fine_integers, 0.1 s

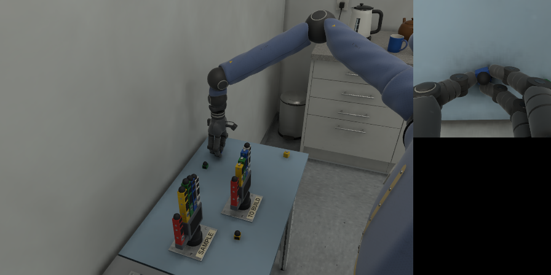R 828 -332 24, 1 0 -100, -5 100 0, 9, tips 0 -19 175, 15 19 177, -15 7 176. Base. Camera 176 768 941, 45 -70 -55, -85 -52 -4
82829,-33167,2403,-813,31344,-25,923,0,-1880,17497,1517,1933,17707,-1517,653,17597,0,0,0

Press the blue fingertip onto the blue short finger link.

82631,-32884,5455,-1088,31346,-4,0,0,1339,15709,1517,-888,16471,-1517,-1656,16353,3,-4,-2
